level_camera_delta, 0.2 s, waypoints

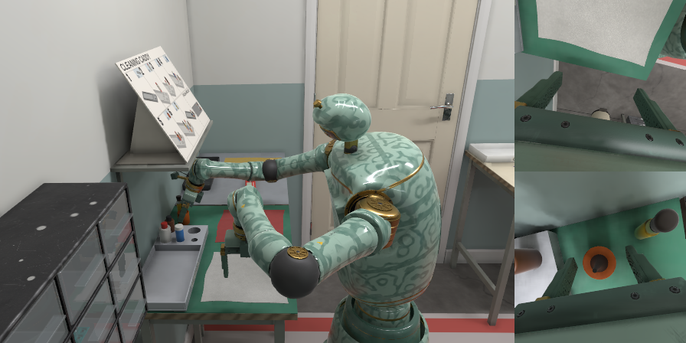R -308 746 1374, -42 91 4, 4 -2 100, 75. L -40 663 886, 0 100 1, 100 0 -3, 110. Base. Camera 788, -1 39 92, 100 3 0

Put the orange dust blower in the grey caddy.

R500500500500499501464 L500500500500500500500 B500500500
